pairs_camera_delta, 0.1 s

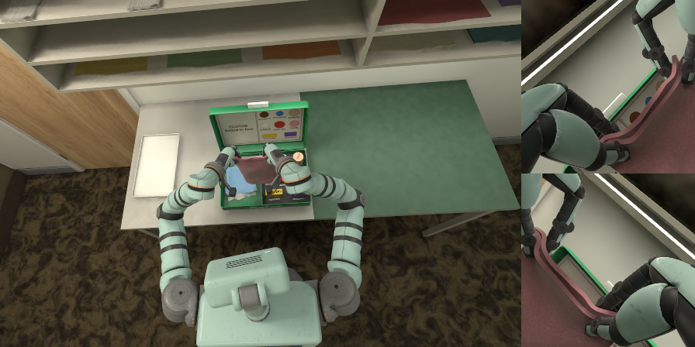R 18 -61 927, -21 3 98, -38 -92 -5, 2, tips 13 28 106, 18 42 105, 4 43 106. L -78 -55 932, 31 -1 95, -23 97 8, 0, tips 13 -30 106, 18 -42 106, 5 -42 106. Base. Camera 1209, -7 -39 -92

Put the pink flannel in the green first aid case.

R: position x=+1 y=-1 z=+1 rotation rx=-0.1 ry=+0.0 rz=+0.0 grip=-2 thumb thumb_x=+3 thumb_y=+35 thumb_z=-17 index index_x=-4 index_y=-22 index_z=-12 middle middle_x=+0 middle_y=-11 middle_z=-6 | L: position x=+1 y=-1 z=+1 rotation rx=-0.1 ry=-0.2 rz=+0.1 thumb thumb_x=+4 thumb_y=-34 thumb_z=-18 index index_x=-3 index_y=+21 index_z=-12 middle middle_x=-1 middle_y=+12 middle_z=-7 | base forward=+4 left=+34 turn_left=+0.0
